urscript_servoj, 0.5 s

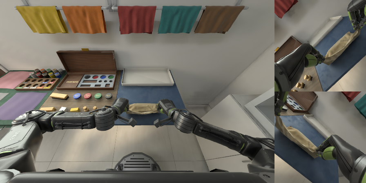R joints 27 52 -59 139 3 -74 63, 394 -140 896, 27 6 -96, 94 20 28, 0, tips 15 40 125, 23 51 126, 4 50 126, -12 47 122, -28 49 109. L joints 53 41 -82 138 9 -86 75, 384 69 913, 22 -6 -97, -94 25 -23, 0, tips 15 -47 124, 24 -49 125, 5 -45 125, -13 -47 122, -28 -49 109. Torso joints 439. Base. Head 0 49. Camera 100 0 1405, 66 0 -75, 0 -100 0
servoj([0.4713, 0.9124, -1.0221, 2.4286, 0.0599, -1.2832, 1.1066]) # right
rq_move(255) # right
set_thumb([0.015, 0.040, 0.125]) # right
set_index([0.023, 0.051, 0.126]) # right
set_middle([0.004, 0.050, 0.126]) # right
set_ring([-0.012, 0.047, 0.122]) # right
set_little([-0.028, 0.049, 0.109]) # right
servoj([0.9188, 0.7169, -1.4332, 2.4113, 0.1657, -1.5050, 1.3156]) # left
rq_move(255) # left
set_thumb([0.015, -0.047, 0.124]) # left
set_index([0.024, -0.049, 0.125]) # left
set_middle([0.005, -0.045, 0.125]) # left
set_ring([-0.013, -0.047, 0.122]) # left
set_little([-0.028, -0.049, 0.109]) # left
set_torso([0.439])
set_base([0.000, 0.000, 0.0000])
set_head([0.0017, 0.8499])

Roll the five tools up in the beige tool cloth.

servoj([0.6551, 0.8328, -0.9665, 2.3130, 0.4026, -1.3992, 0.9820]) # right
set_thumb([0.018, 0.064, 0.116]) # right
set_index([0.020, 0.037, 0.120]) # right
set_middle([0.005, 0.043, 0.123]) # right
servoj([1.0237, 0.6822, -1.3304, 2.2768, 0.4636, -1.4827, 1.2113]) # left
set_thumb([0.017, -0.066, 0.116]) # left
set_index([0.020, -0.037, 0.120]) # left
set_middle([0.005, -0.041, 0.122]) # left
